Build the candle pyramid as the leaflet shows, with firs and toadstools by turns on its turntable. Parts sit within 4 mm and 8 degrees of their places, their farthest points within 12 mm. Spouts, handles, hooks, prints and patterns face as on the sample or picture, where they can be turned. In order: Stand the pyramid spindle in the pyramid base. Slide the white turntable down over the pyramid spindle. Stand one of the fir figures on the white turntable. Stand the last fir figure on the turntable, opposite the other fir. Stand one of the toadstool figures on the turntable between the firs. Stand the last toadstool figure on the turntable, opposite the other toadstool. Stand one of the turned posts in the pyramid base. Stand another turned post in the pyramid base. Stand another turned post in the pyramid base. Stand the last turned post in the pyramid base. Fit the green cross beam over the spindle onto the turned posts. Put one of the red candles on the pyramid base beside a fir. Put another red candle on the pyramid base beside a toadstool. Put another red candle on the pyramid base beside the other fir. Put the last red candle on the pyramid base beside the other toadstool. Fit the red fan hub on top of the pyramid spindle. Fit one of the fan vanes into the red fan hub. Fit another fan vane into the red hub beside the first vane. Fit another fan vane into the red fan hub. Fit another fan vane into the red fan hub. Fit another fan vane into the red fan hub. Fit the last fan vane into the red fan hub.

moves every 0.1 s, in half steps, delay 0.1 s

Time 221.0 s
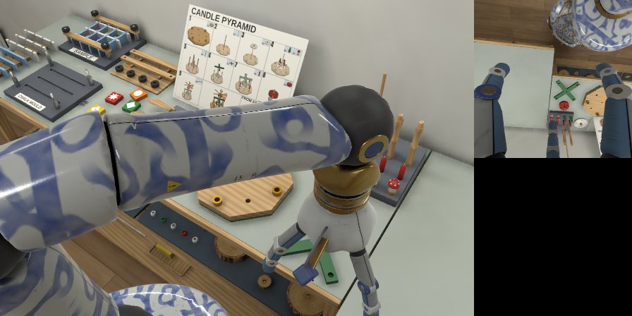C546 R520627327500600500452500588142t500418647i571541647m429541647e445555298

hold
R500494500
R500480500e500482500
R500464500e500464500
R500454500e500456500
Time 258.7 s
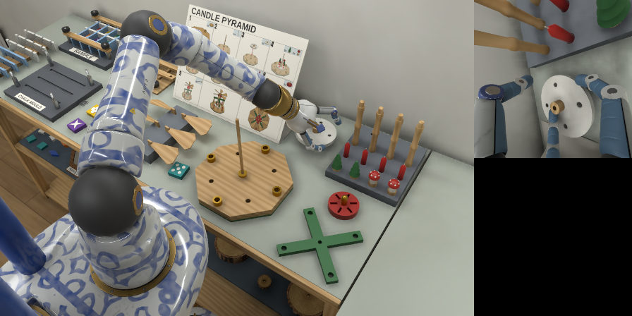C546 R544700473565572522426567500077t500456647i541525647m459524647e446601439

Ri491497499m508497499
Ri491497499m509497499
Ri490497499
Rm510497498
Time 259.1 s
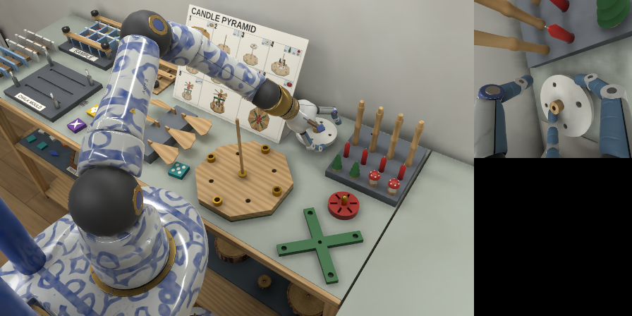C546 R544700473565572522426567500075t500456647i541523647m460523647e446601439

Ri490497498
Ri489497498m510497498
Rm510497498
hold
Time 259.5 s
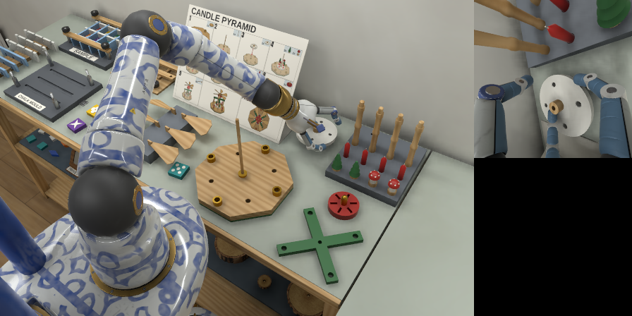C546 R544700473565572522426567500074t500456647i540521647m460522647e446601439

R500498500i488499498m511498498
R500486500
R500470500m512498498
R498448501500502500500
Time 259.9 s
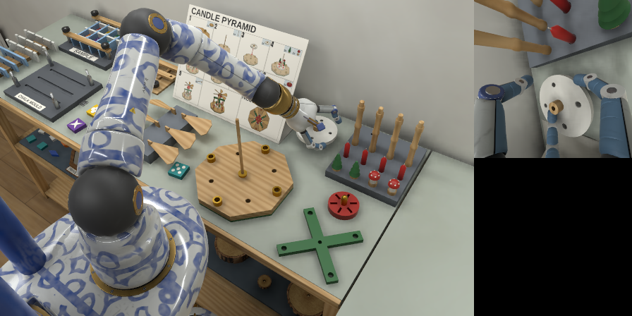C546 R545698473565572522426567500074t500456647i540522646m460522646e447600438

R496426501500504500500i487499499m513498499
R491408499500504500500i487499498
R486398496500504500500
R479394494500504500500i486498498m514498498
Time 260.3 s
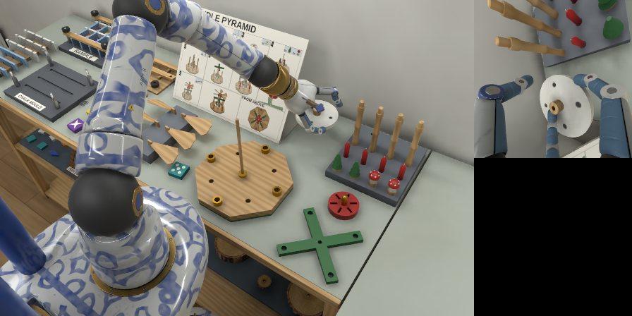C546 R543681472566572521426567502075t500456647i540522647m460522647e449585431

R472396492498504501500
R462400487498504501500m515498498e483424436
R450406483499506498500e468434439
R434420479i485498498m515498498e461442437
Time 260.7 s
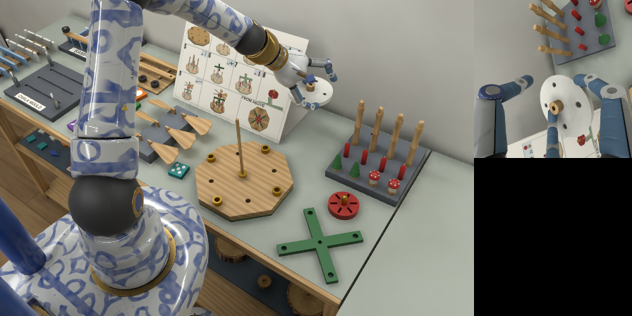C546 R536659469567572518426567503075t500456647i540522647m460522647e448566417

R424432474498504501500e456448436
R414450469498506501500m516498498e451456440
R405468466497506499500i484498498e452464444
R400484463497506499500
